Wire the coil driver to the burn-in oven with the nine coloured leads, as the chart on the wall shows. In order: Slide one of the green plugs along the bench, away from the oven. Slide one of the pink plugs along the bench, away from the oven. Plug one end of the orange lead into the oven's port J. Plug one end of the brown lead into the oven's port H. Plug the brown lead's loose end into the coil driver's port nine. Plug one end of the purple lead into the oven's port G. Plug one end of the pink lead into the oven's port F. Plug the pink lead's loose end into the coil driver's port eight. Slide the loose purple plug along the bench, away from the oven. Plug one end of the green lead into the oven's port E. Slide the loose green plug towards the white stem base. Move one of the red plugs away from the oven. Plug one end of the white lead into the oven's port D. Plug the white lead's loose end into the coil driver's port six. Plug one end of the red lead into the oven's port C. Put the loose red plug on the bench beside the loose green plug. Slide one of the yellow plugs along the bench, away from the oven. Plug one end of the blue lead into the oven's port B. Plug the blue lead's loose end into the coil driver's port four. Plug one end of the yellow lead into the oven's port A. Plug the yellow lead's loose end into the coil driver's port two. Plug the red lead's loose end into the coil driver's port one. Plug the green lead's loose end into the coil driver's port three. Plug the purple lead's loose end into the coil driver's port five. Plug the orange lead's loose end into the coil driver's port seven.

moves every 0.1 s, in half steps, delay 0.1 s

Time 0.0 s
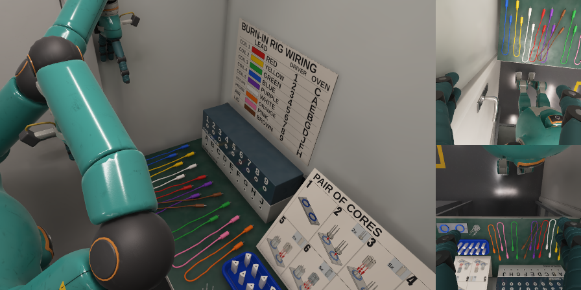C540 R441611360501600500443500582126t500425646i512574647m488574647e480579301 L432603457499600500557500418126t500575645i512426647m488426647e415580393

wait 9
R495504498 L501502497t500499500i500501500m500501500
R472520483e508510505 L508514482t500491500i500509500m500509500
R448536468e510512505 L515524465t500488500i500512500m500512500
R438544461e510512509 L518528457t500489500i500511500m500511500
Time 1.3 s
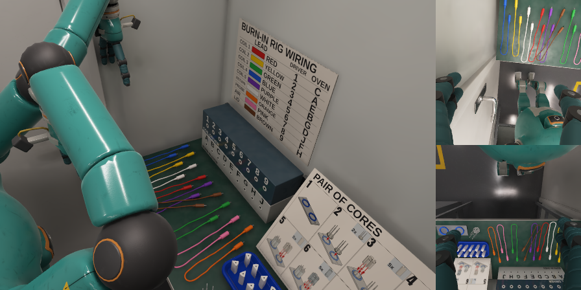C540 R437614357501600500443500582126t500425646i512574647m488574647e480580301 L433605455500600500557500418121t500570646i512432647m488432647e416580392

R436544460e506508511 L518530457t500492500i500511500m500511500
R437544462e505508519 L516530458t500493500i500511500m500511500
R440540465e504508528 L515528460t500494500i500511500m500511500
R464526477e501506521 L511518477t500494500i500511500m500511500
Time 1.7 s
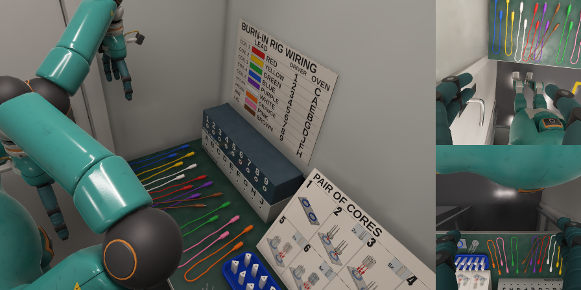C540 R423623349501600501443500582126t500425646i512574647m488574647e482582304 L437612445500600500557500418096t500558646i512446647m488446647e419585381

R488510492e500502506 L504506492t500494499i500511496m500511496
Re501502502 Lt500493499i500511492m500511492
R501498502500500500500 Lt500492499i500513486m500513486
Lt500491497i500512487m500512487
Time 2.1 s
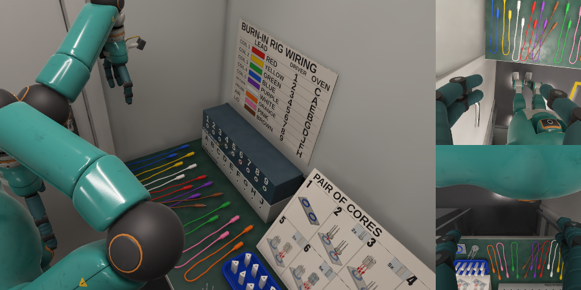C540 R420626347500600500443500582126t500425646i512574647m488574647e482582306 L438613443499600500557500418073t500551645i512460641m488460641e419586378

R500500500 Lt500491494i500511492m500511492
Lt500491491i500510497m500510497 B501498500
Lt500487487i500510499m500510499 B502494499
Lt500489490i500511499m500511499 B504488499
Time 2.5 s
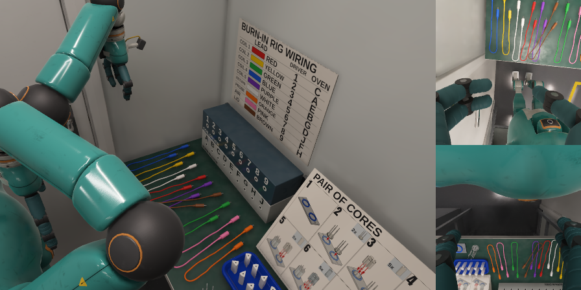C540 R420626347501600500443500582126t500425646i512574647m488574647e482582306 L438613443500600500557500418051t500540640i512472631m488472631e420586378

Lt500491494i500506500m500506500 B507483498
Lt500494498i500505500m500505500 B509479498
Lt500495500 B510475497
Lt500495500 B510471497
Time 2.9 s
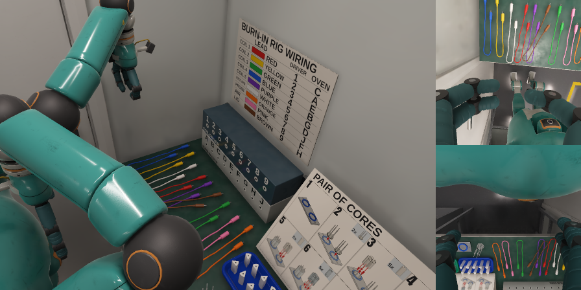C540 R426626342501600500444500583126t500425646i512574647m488574647e488582301 L445613438500600500556500417029t500528630i512482631m488482631e426586374

Lt500493500 B511469497
Lt500494500 B513467497
Lt500494500 B514465496
Lt500499499i500502499m500502499 B514463496
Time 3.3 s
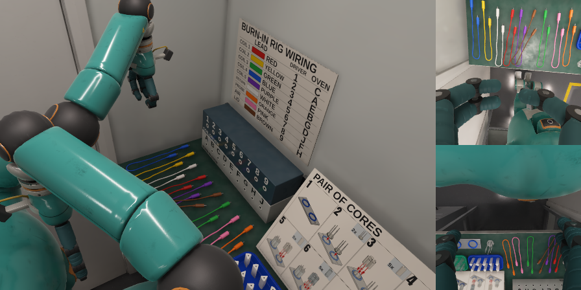C540 R440626332501600500445500583126t500425646i512574647m488574647e499582292 L459613428500600500555500417020t500520630i512483631m488483631e438586365

L502500499t500498500i500500499m500500499 B514463496
Lt500499500i500499500m500499500 B514464497
Li500499500m500499500 B513465497
B512467497
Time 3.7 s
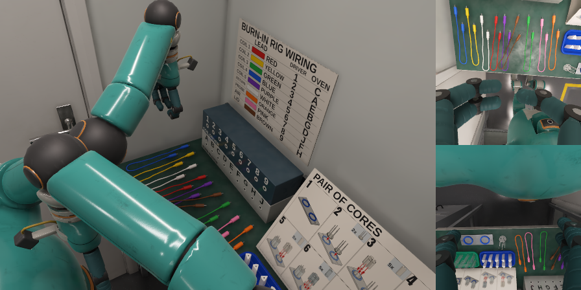C540 R453626322501600500446500584126t500425646i512574647m488574647e513582281 L473613418499600500555500416017t500518630i512484630m488484630e453586354

B511470496
B511473497
B509476498
B508480498
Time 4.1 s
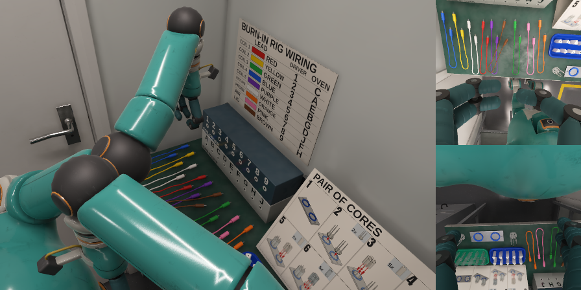C540 R466626313501600500447500585126t500425646i512574647m488574647e525582271 L487613408499600500554500416017t500518630i512483630m488483630e465586345

B506485498
B504490499
B502495500
hold
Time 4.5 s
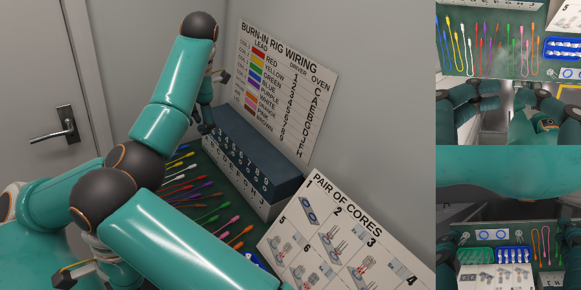C540 R471626309501600500447500585126t500425646i512574647m488574647e531582266 L493613404499600500553500415017t500518630i512483630m488483630e471586340

hold
hold
hold
hold
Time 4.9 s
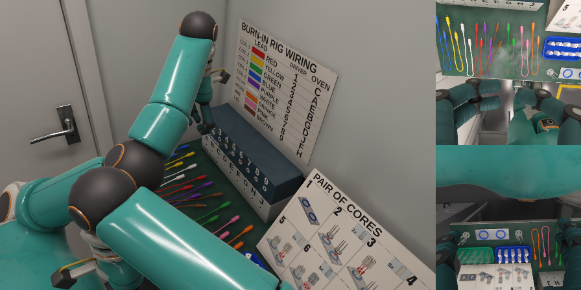C540 R471626309501600500447500585126t500425646i512574647m488574647e531582266 L492613404499600500553500415017t500518630i512483630m488483630e471586340

L486490520509488501500
L470480541518476504500
L465476549521472505500
L467478549523472504500
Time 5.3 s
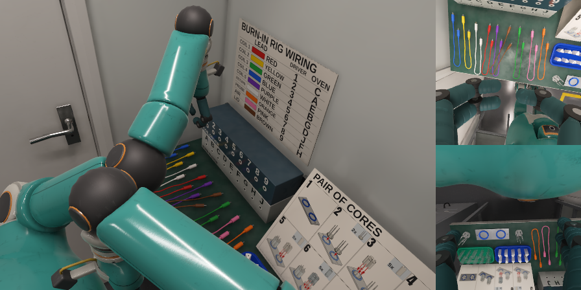C540 R471626309501600500447500585126t500425646i512574647m488574647e531582266 L488610410497600508563508422017t500518630i512483630m488483630e471586341

L469478548523472504500
L469478548523470504500
L469478548522470502500
L467478549522472502500
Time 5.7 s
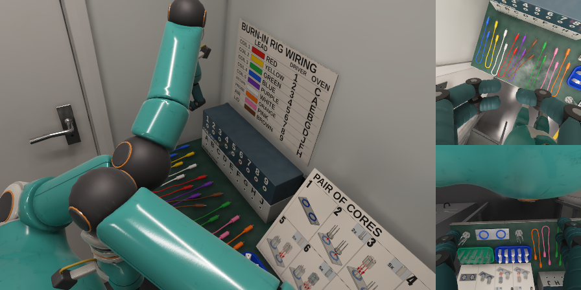C540 R471626309501600500447500585126t500425646i512574647m488574647e531582266 L481605421491597524578522441017t500518630i512483630m488483630e473587344

L467476549523472504500
L469478548521472505500
L469478548521472505500
L470480545521474505500
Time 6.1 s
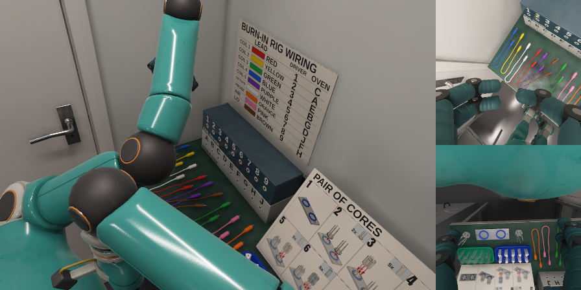C540 R471626309501600500447500585126t500425646i512574647m488574647e531582266 L474600432482591536587532463017t500518630i512483630m488483630e474589349

L483488528514484503500
L495496508
hold
hold
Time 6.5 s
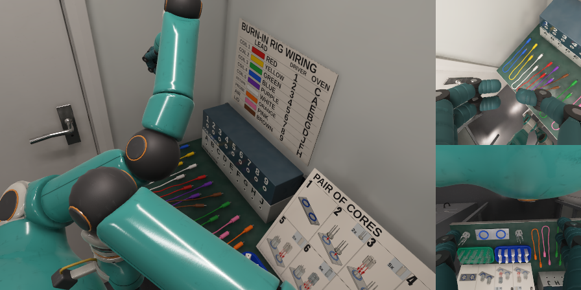C540 R471626309501600500447500585126t500425646i512574647m488574647e531582266 L471598437477588542590536474017t500518630i512483630m488483630e476590353

hold
L494500502503494501500e497496497
L484496508509482507500e497496497
L471490515516470513500e499500498
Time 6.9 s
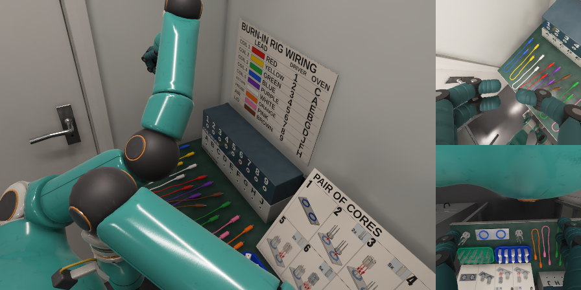C540 R471626309501600500447500585126t500425646i512574647m488574647e531583266 L470598438474587542590537478017t500518630i512483630m488483630e475590353

L463482520524462519500e500500500
L462474523534458522500e502500499
L466466523538462522500e501502497
L475466520535470519500e502502499
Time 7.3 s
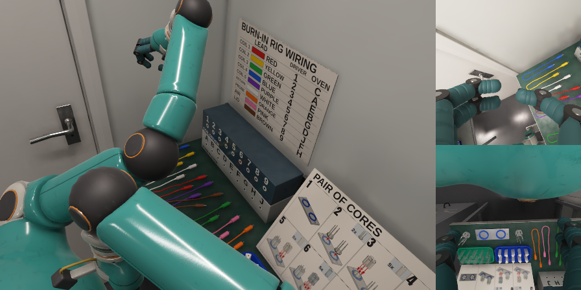C540 R471626309501600500447500585126t500425646i512574647m488574647e531582266 L462594442453575547587549508017t500518630i512483630m488483630e475589353

L486472514528480513500e502502499
L493484509516490509500e501502497
hold
L500498500
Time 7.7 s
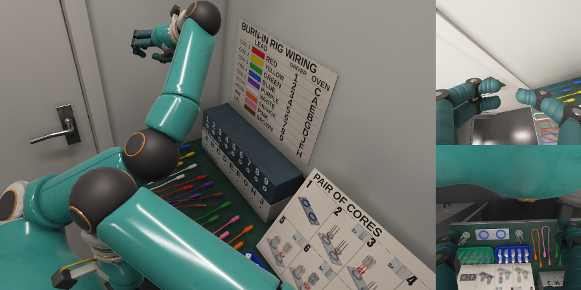C540 R471626309501600500447500585126t500425646i512574647m488574647e531582266 L458587445438558552578554532017t500518630i512483630m488483630e475589353

L500500500500500500500
hold
L501498502503500503500
L503494507510500509500e515526501
L506486515520502518500e528546500
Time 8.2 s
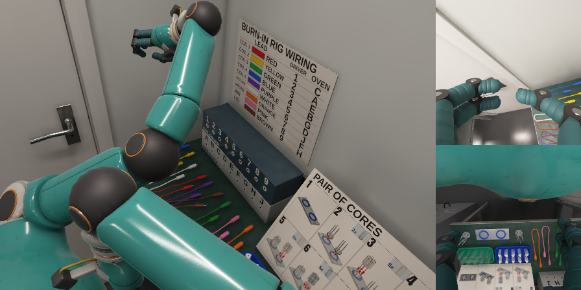C540 R471626309501600500447500585126t500425646i512574647m488574647e531582266 L458587446437557553577554533017t500518630i512483630m488483630e476590353

L512476526530504529500
L519466529539506537500
L526460531543508540500
L535452530545514541500
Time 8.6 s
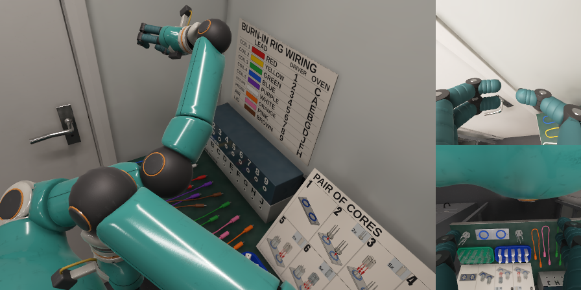C540 R471626309501600500447500585126t500425646i512574647m488574647e531582266 L460583450431537562569560541017t500518630i512483630m488483630e482601352

L547444527548518542500
L558438525550522541500
L566438522547524540500
L568440517546526538500
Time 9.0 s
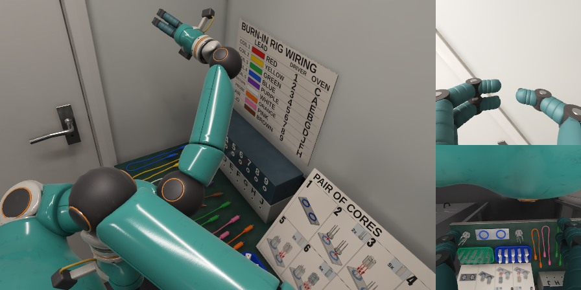C540 R471626309501600500447500585126t500425646i512574647m488574647e531582266 L470568457437486576555561557017t500518630i512483630m488483630e488616353

L571440512546530536500
L571440508546532536500
L570442504545530534500
L566444499545530534500
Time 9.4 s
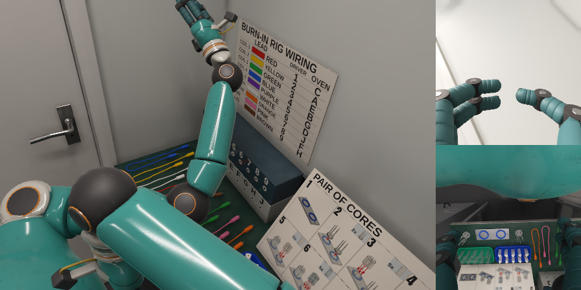C540 R471626309501600500447500585126t500425646i512574647m488574647e531582266 L486554460463446575552555565017t500518630i512483630m488483630e490631360

L561446492546530536500
L556450485546528536500
L553458476548526538500
L551470466550524541500
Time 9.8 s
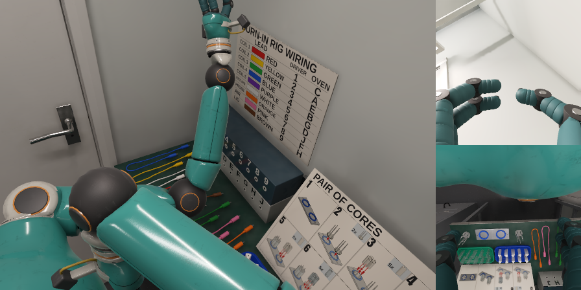C540 R471626309501600500447500585126t500425646i512574647m488574647e531582266 L501542458495418557554546571017t500518630i512483630m488483630e487646379

L551484453550522543500
L551498442548520544500
L552514434547520546500
L554528427543520548500
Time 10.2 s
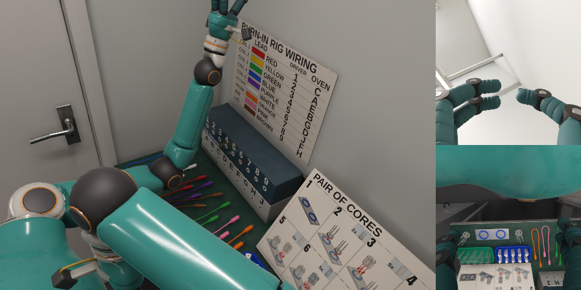C540 R471626309501600500447500585126t500425646i512574647m488574647e531582266 L513538447529407524554536576017t500518630i512483630m488483630e468656411

L552544423540520551500
L550556422535520553500
L545568426527518554500
L539574432518516555500
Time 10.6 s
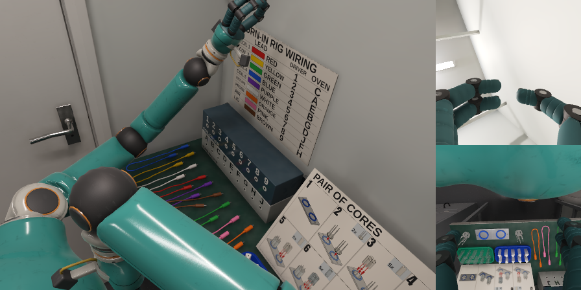C540 R471626309501600500447500585126t500425646i512574647m488574647e531582266 L526547430562422492552534578017t500518630i512483630m488483630e439647432

L531578441510510556500
L524580455502504557500
L520586463496496557500
L517592470493488556500
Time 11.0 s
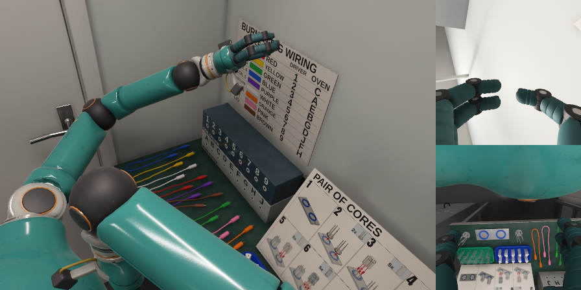C540 R471626309501600500447500585126t500425646i512574647m488574647e531582266 L535565416587454481542547577017t500518630i512483630m488483630e419628437

L513602472494484558500
L506608470497484561500
L496614465500486564500
L484618463506488566500
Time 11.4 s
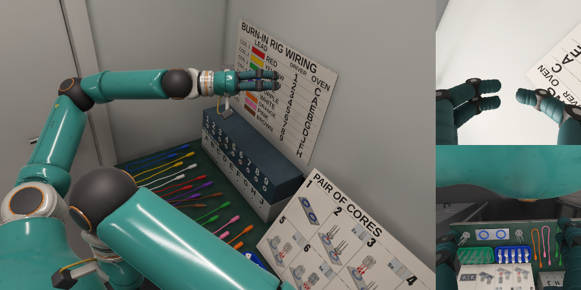C540 R471626309501600500447500585126t500425646i512574647m488574647e531582266 L538588410600494492510562578017t500518630i512483630m488483630e410612434

L470616464510490567500
L455610466512492566500
L441602469514496565500
L430594473514498565500
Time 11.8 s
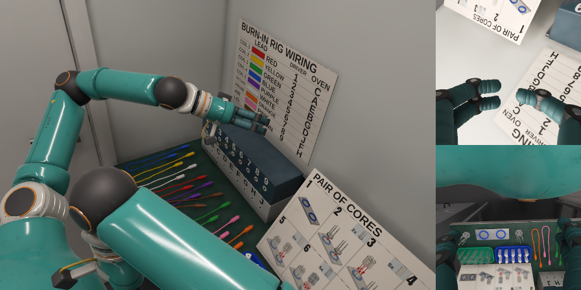C540 R471626309501600500447500585126t500425646i512574647m488574647e531582266 L531614403591542501474553581017t500518630i512483630m488483630e411607432

L421586476511500564500
L411576478509502565500e512482491
L399566480508504567500e511480489
L397552483507504566500e512482491
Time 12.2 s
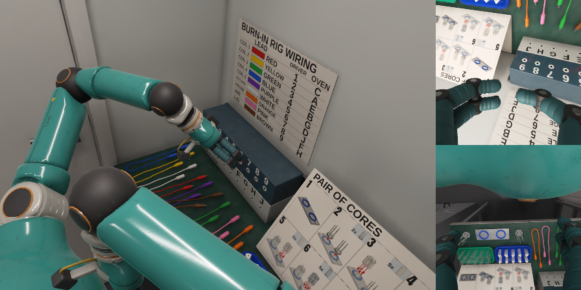C540 R471626309501600500447500585126t500425646i512574647m488574647e531582266 L512634397561579507455528585017t500518630i512483630m488483630e413603430

L407538486502502557500
L424528490497498548500
L445520497492496535500
L467512502491494522500
